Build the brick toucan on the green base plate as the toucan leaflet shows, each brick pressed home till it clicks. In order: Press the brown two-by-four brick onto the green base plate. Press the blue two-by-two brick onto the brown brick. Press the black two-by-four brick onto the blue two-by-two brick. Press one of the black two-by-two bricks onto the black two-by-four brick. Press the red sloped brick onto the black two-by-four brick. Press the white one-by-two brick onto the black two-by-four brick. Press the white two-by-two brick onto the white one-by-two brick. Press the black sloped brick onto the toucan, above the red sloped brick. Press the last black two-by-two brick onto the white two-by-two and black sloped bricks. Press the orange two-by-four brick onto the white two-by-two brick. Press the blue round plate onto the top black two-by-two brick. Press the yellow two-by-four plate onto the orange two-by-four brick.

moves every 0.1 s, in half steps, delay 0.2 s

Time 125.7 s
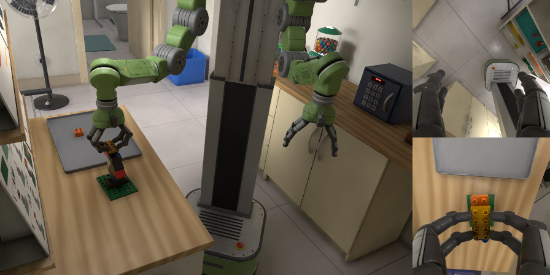C532 R435661487499600500583500556026t519479630i518520630m482520630r482479630e476607552 L592643480500600500404500527126t518574647i518426647m482426647r482574647e588604553

R502506502
R500506502
hold
hold
R500500502
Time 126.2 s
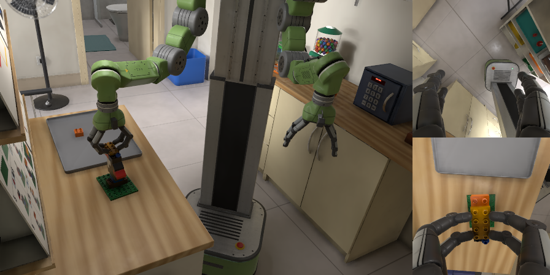C532 R435663487499600500583501556025t518478630i518520630m482520630r482479630e476608552 L592643480500600500404500527126t518574647i518426647m482426647r482574647e588604553

R500498502
R500496502
hold
R500500500
R500502500
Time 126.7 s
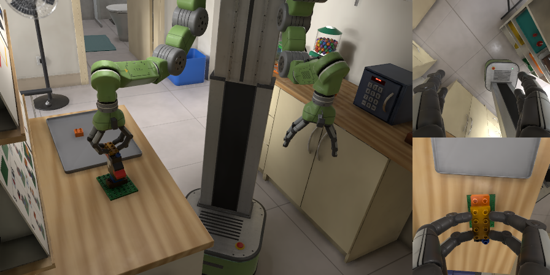C532 R435663487499600500583501556025t518478630i518520630m482520630r482479630e476608552 L592643480500600500404500527126t518574647i518426647m482426647r482574647e588604553

hold
hold
hold
R504512502
R506520502
R508528502
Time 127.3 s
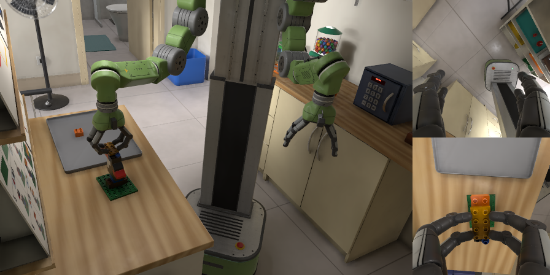C532 R435663487499600500583501556025t518479630i518520630m482520630r482479630e476608552 L592643480500600500404500527126t518574647i518426647m482426647r482574647e588604553

R510536501i500477486m500477486r500524486
R510536501
R512536501
R510536501502500496500
hold
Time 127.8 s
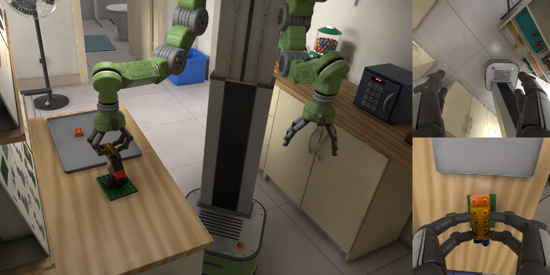C532 R435664487498600498583503556026t518478629i518520629m482520629r482478629e476608552 L593643481500600500404500527126t518574647i518426647m482426647r482574647e588604553

hold
hold
R508534504508500498500
R508534502510500501500
hold
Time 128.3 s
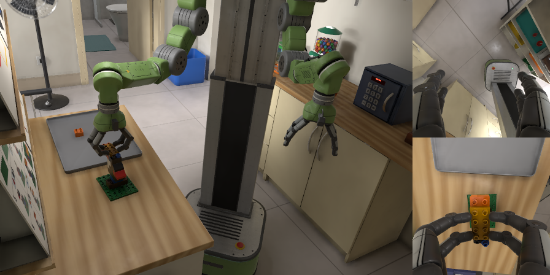C532 R435664486498600498583503556026t518478629i518520628m482520628r482478629e476608552 L593643481500600500404500527126t518574647i518426647m482426647r482574647e588605553

hold
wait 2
R506524504t500510496i500485493m500484493r500517493
R504514506504500496500t500502499i500496499m500496499r500505499
R500506504502500494500t500499500i500501500m500500501r500500501
R498500504t500498500m500501500r500499500
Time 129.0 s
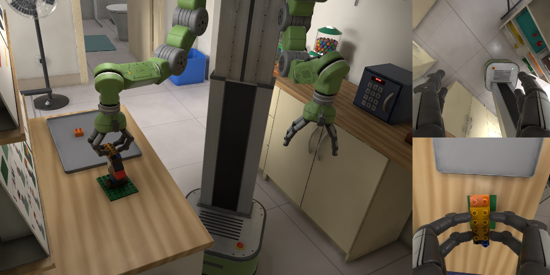C532 R436664486496600500583503556026t518477629i518520629m482520628r482478629e477608552 L593643480500600500404500527126t518574647i518426647m482426647r482574647e588605553

R498496504t500497500i500502500m500502500r500498500
R500494504t500497500i500503500m500503500r500497500
R500492504t500494501i500508501m500509501r500493501
R500490504t500491505i500514507m500514507r500488508
R500478502t500491507i500513508m500513508r500489508
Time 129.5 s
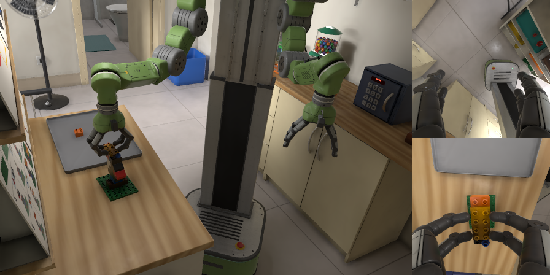C532 R435663486499600501583501556032t518474629i518522629m482522629r482476629e476608552 L592643480500600500404500527126t518574647i518426647m482426647r482574647e588604553

R502466502r500492506
R504454508i500504503
R511448515m500501501
R518444529
R526446541
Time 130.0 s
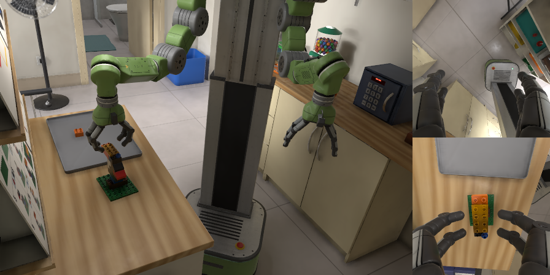C532 R436656488499600500583501556056t518465636i518536637m482536637r482464637e477606553 L592643480500600500404500527126t518574647i518426647m482426647r482574647e588604553

R533452552t500499500
R535458554t500499501
R531472551
R526486543
R518496529
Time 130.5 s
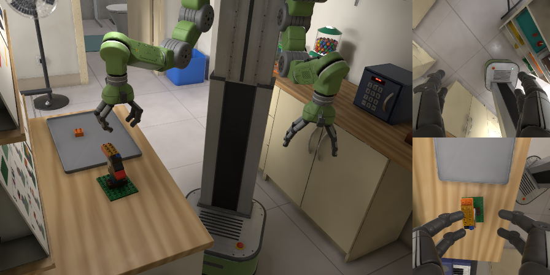C532 R443643499498600500583502556057t518464637i518537637m482537637r482463637e483603563 L592643480500600500404500527126t518574647i518426647m482426647r482574647e588604553

R509500518
R504500508
hold
hold
hold
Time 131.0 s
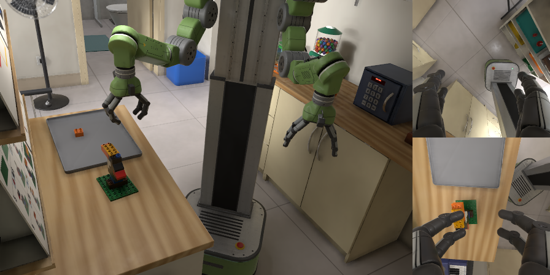C532 R446642504499600501583501556057t518464637i518537637m482537637r482463637e485603566 L592643480500600500404500527126t518574647i518426647m482426647r482574647e588604553

hold
hold
R500500502
hold
hold
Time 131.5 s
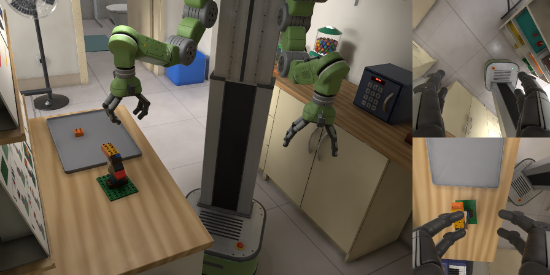C532 R446642504499600501583501556057t518464637i518537637m482537637r482463637e485603566 L592643480500600500404500527126t518574647i518426647m482426647r482574647e588604553

hold
hold
hold
hold
hold
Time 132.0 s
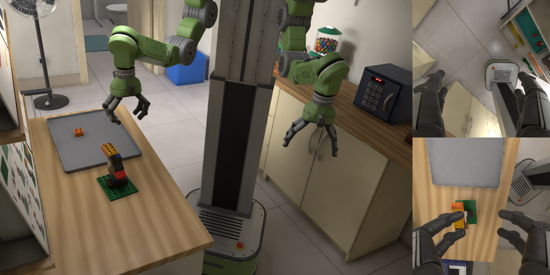C532 R446642504499600501583500556057t518464637i518537637m482537637r482463637e485603566 L592643480500600500404500527126t518574647i518426647m482426647r482574647e588604553

done
